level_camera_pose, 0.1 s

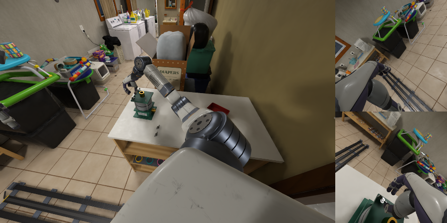R -234 439 605, 0 100 0, -98 0 20, 27, tips 15 26 124, 24 68 125, 6 68 125, -10 40 66, -22 39 60. L -487 256 225, 0 100 0, 85 0 -52, 96, tips 15 12 123, 21 -106 124, 4 -106 125, -13 -107 122, -28 -104 102. Base. Head -58 46. Camera 661, 0 72 70, 100 0 0
R441610401500600500402500520027t500500500i500500500m500500500r500500500l500500500 L378564306500600500585500448096t500500500i500500500m500500500r500500500l500500500 B500500500 E500500

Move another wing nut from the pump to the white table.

R441615401500600500402500520020t500503500i500495500m500495500
